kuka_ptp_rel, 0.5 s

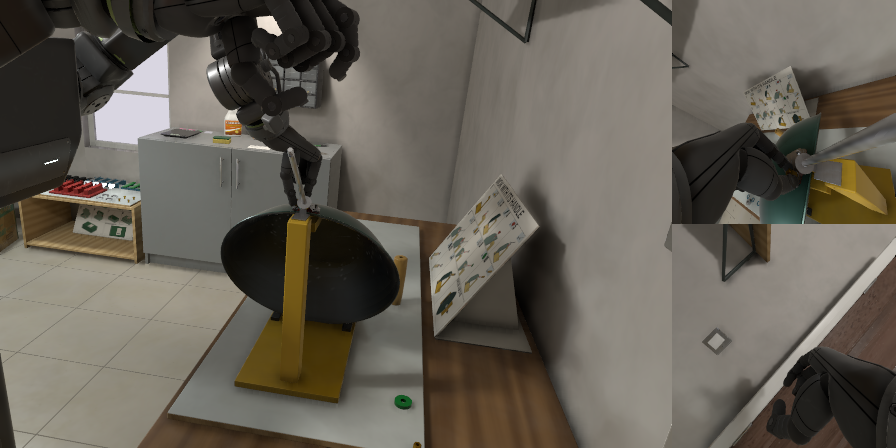R joints 73 59 -42 114 40 -69 45, 602 -283 508, 64 0 -77, 77 0 64, 10, tips 14 23 90, 14 56 92, 5 36 62, -9 34 55, -18 33 50. L joints 134 13 -133 108 94 -74 127, 509 100 315, 0 0 -100, -70 -72 0, 0, tips 13 -29 105, 14 -47 106, 6 -36 60, -8 -34 54, -18 -33 49. Torso joints 786. Base. Camera 661 -631 538, -12 94 -33, 99 15 8

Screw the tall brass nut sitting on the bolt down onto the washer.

R: PTP_REL {A1 -0.06, A2 0.04, A3 0.01, A4 -0.10, A5 0.03, A6 0.13, A7 -0.05}
L: PTP_REL {A1 -5.04, A2 17.50, A3 6.09, A4 8.04, A5 -17.41, A6 12.67, A7 -32.13}
L: SET_thumb({thumb_x 0.0, thumb_y -1.3, thumb_z -0.2})
L: SET_middle({middle_x 0.0, middle_y -0.1, middle_z -3.6})
L: SET_ring({ring_x 0.0, ring_y 0.0, ring_z -1.4})
L: SET_little({little_x -0.2, little_y -0.1, little_z -2.2})
